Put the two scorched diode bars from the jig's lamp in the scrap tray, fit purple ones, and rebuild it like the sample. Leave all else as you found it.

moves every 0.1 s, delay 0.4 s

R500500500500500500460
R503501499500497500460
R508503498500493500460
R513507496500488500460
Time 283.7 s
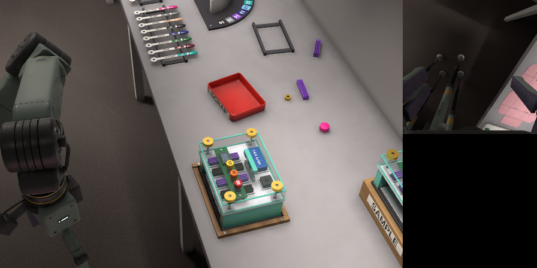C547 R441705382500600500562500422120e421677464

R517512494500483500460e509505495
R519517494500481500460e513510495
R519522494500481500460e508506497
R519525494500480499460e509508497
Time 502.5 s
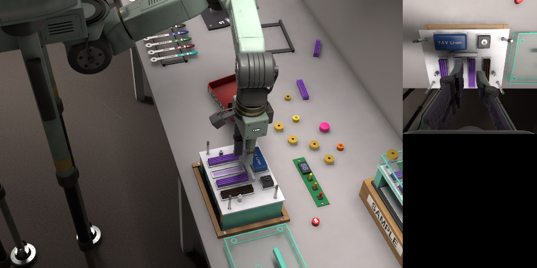C547 R523743463500600501526501403020e511691552

R500510500
hold
hold
hold
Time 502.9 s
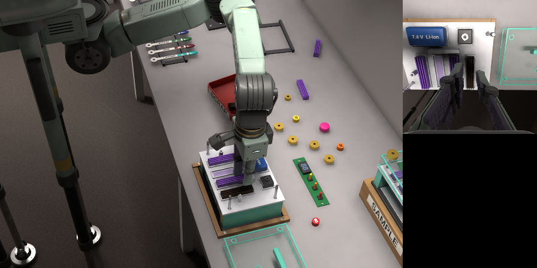C547 R523750455500600501527501404020e513694545

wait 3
R500506500
R500512500500499500500
R500515500
R500516500
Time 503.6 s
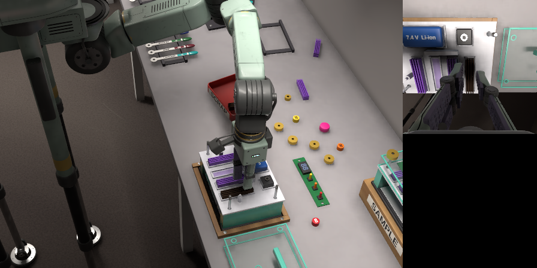C547 R523752455500600500527500404020e514696545

R500513500
R500508500
hold
R500501500
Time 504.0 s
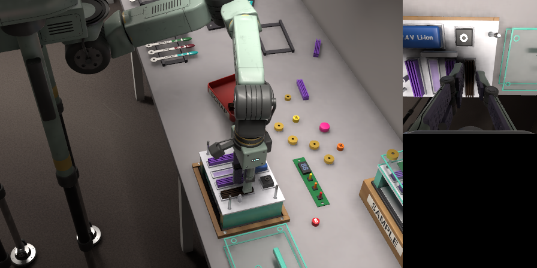C547 R523756455500600500527500404020e514697545

hold
hold
R500500500500500500492
hold
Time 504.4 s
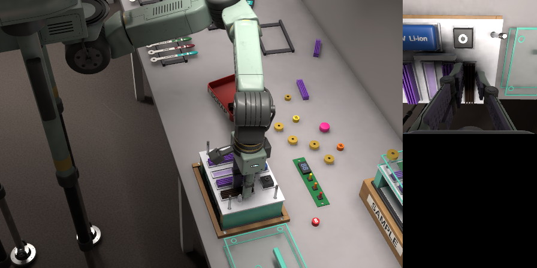C547 R523760455500600500527500404020e515699545

hold
hold
R500500500500500500494
hold
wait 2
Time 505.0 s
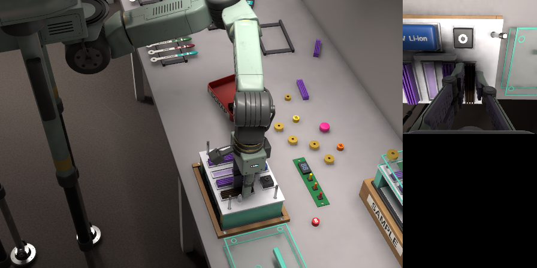C547 R523760455500600500527500404016e515699545

R500493500
R500484500
R500471500
R500462501
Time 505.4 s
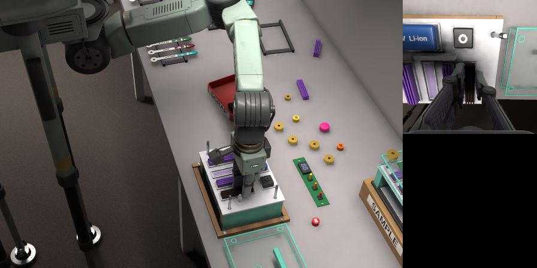C547 R523760455500600500527500404015e515699545

R500465504
R500473510
R501485522500499500500
R502495536500498500500
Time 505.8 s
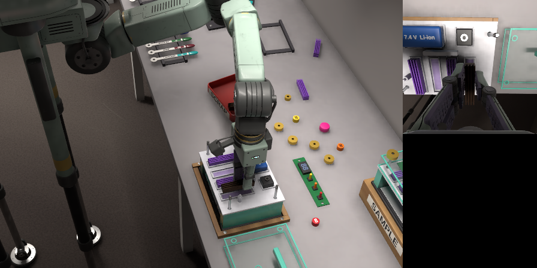C547 R523751455500600500527500404015e514696545

R501500546500497501500
R501500551500497501500
R501500554500497500500
R502500554501497500500
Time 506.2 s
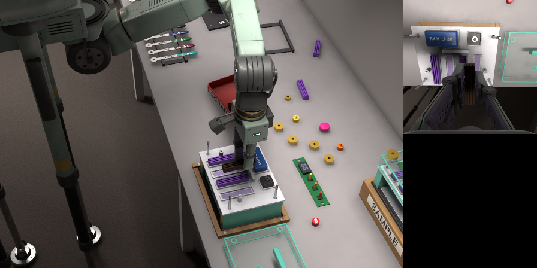C547 R523742462501600500528500404015e511691549

R502500554501497501500
R502500553501497501500
R502500554501497500500
R501500553501497500500e471505541
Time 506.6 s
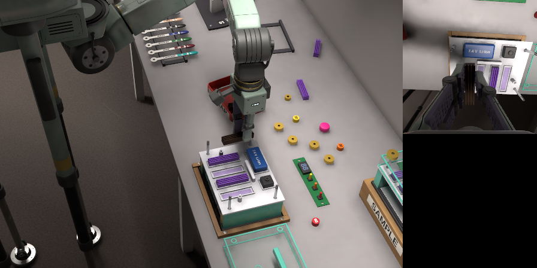C547 R524742484501600499532499405015e507692570

R501500554500497500500e468506540
R502500553500497501500
R502500554501497501500
R502501553501497500500
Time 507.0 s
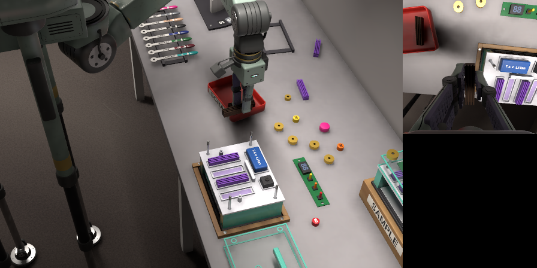C547 R525742507501600500537500407015e497694590

R502503554501497500500
R501506551500497500500e463502524
R501518546e463498520
R501530536501498500500
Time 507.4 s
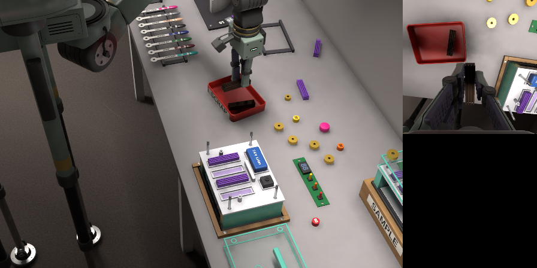C547 R525742530500600500541500409015e483698606

R501539523
R501542512
R500533504
R500521501
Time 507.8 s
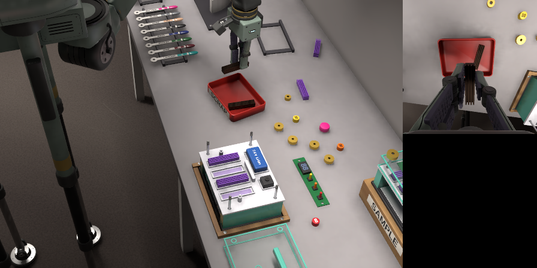C547 R526747551500600499544499410015e467700617

R500509500
hold
hold
hold
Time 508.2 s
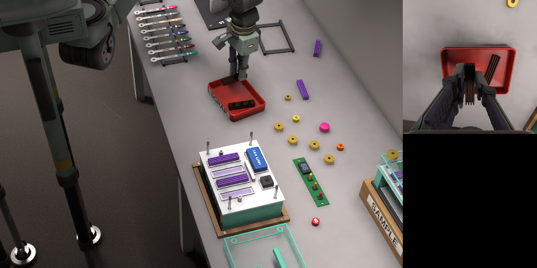C547 R526763556500600500545500411015e463708621

R500505500
R500511500
R500518500
R500522499
R500520500
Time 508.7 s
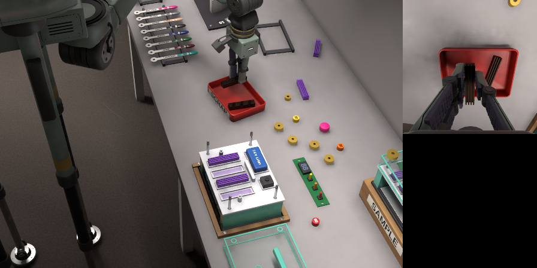C547 R526764556500600500545500411015e463709621

R500516500
R500511500
R500507500500500500510
R500503500500500500508
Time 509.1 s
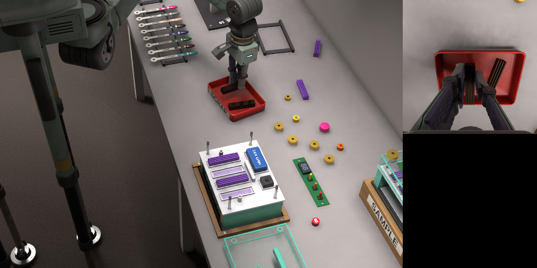C547 R526771556500600500545500411015e464713621

hold
hold
hold
hold
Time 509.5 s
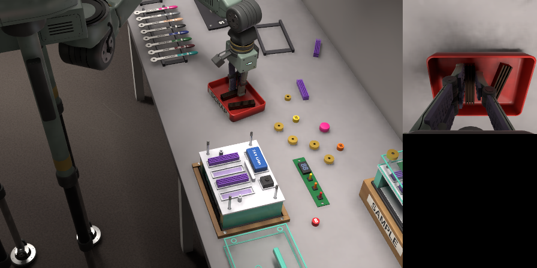C547 R526776556500600500545500411015e464715622

R500493500
R500483500
R500469501
R500460501500500500511
R502460501500499500500
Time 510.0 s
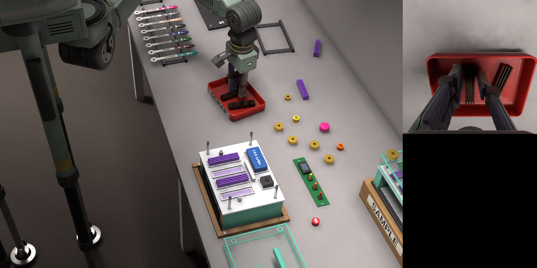C547 R526777556500600500545500411023e464715622

R505468503500498500500
R515481511500494500500
R526492520500489500500
R536498528500485500500
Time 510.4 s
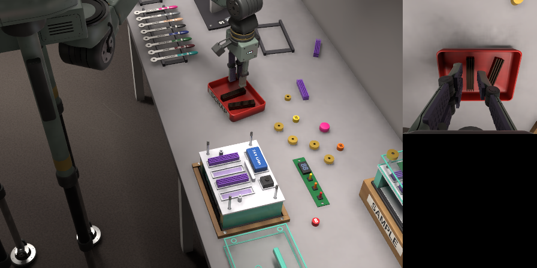C547 R526765556500600500545500411024e463709621

R540500531500483500500
R543500533500481500500
R544501534500481500500
R545501534501481499500
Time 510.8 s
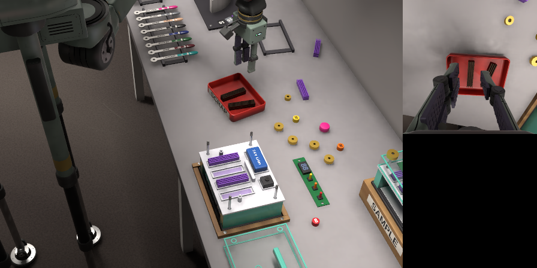C547 R532755561500600500553500415034e464705620

R543501533501482499500
R544500534501481499500
R543500533501481499500
R543501533501481499500
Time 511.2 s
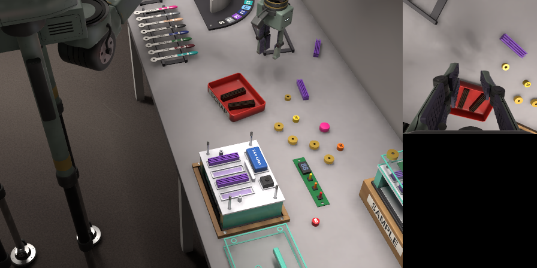C547 R550755575499600499574500432034e471705616

R542501532501482499500
R535504526501486499500
R525509518501490499500
R513521510501494499500
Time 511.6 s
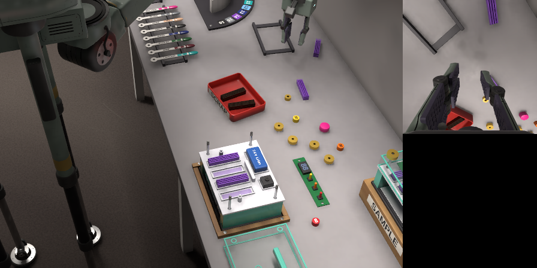C547 R568755589499600500589501455034e482705609

R505531504
R501530501
R501521500
R500510500
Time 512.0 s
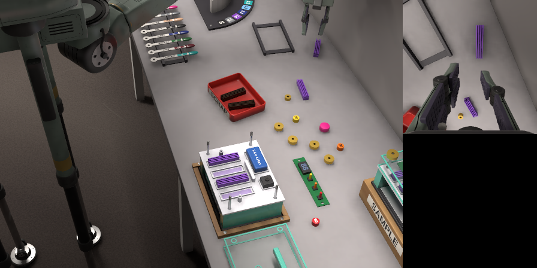C547 R583757600499600499597501475034e494708599

R500503500
hold
hold
R505500502
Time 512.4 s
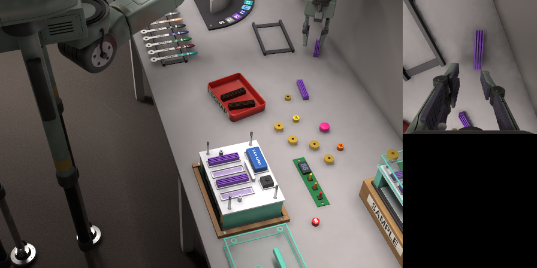C547 R584768601499600500597501477034e494713600

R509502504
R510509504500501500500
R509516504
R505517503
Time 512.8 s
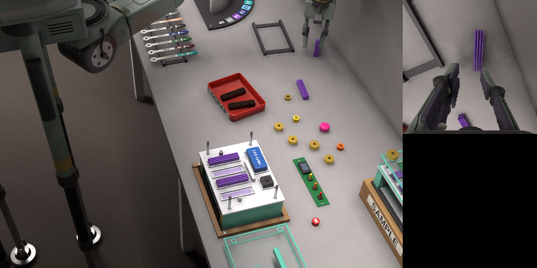C547 R584769601500600500597500477034e494714600

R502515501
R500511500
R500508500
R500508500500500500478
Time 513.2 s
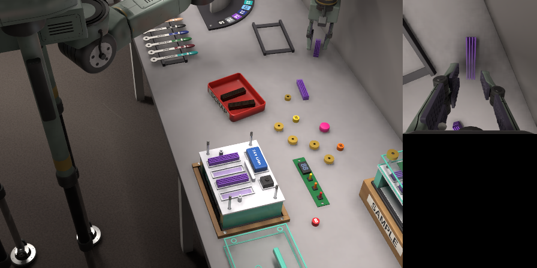C547 R588774603499600500597501476034e499716595

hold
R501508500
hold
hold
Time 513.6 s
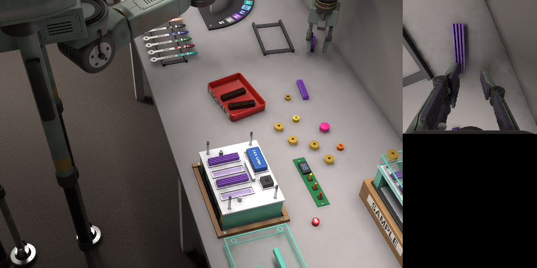C547 R588776603500600501597500476034e499718595

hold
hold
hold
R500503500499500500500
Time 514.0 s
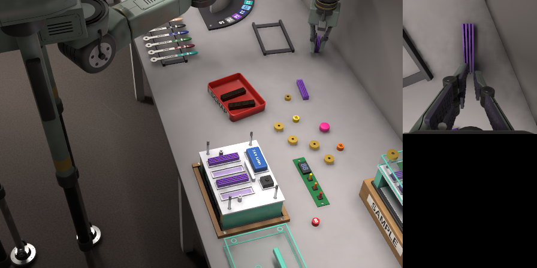C547 R589776603500600501597501476011e499718595

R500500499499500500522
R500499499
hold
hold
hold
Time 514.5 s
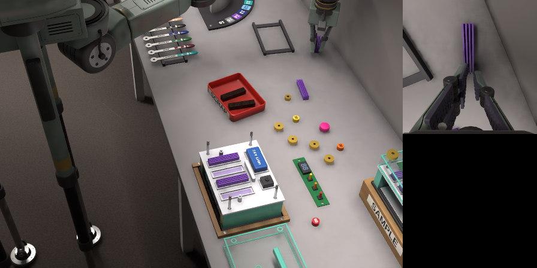C547 R589776603500600501597500476011e499718595

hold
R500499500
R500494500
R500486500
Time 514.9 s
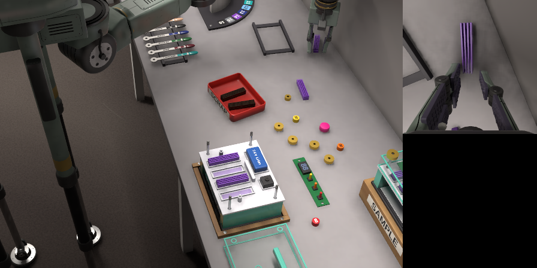C547 R589776603500600500597500476035e499718595

R500473500
R500463500
R499461500
R496467500
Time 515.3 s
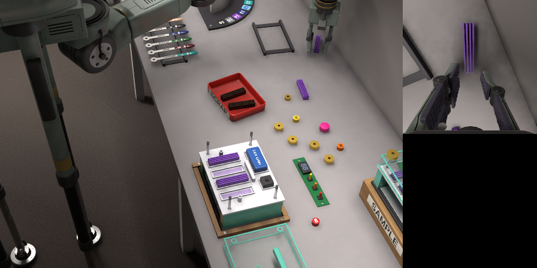C547 R589775603500600500597500476034e499717595

R486479500
R475489499
R463496498
R454499497
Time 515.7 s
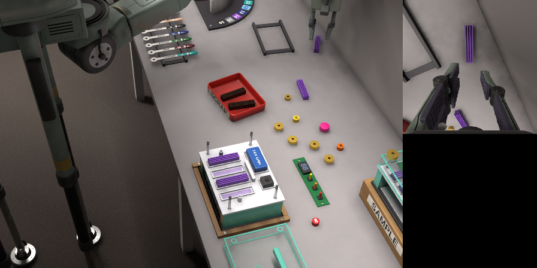C547 R588761603500600500597500476034e499710593

R449501497
R449501497
R452501497
R457501497
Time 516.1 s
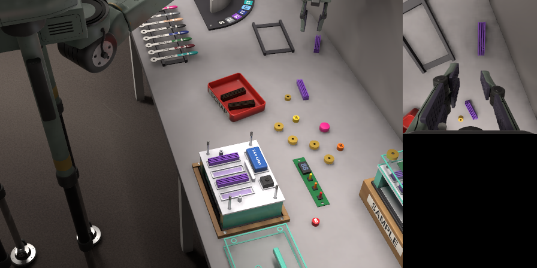C547 R579755603500600500597500476034e489706603

R469500497
R479501499
R490501499
hold
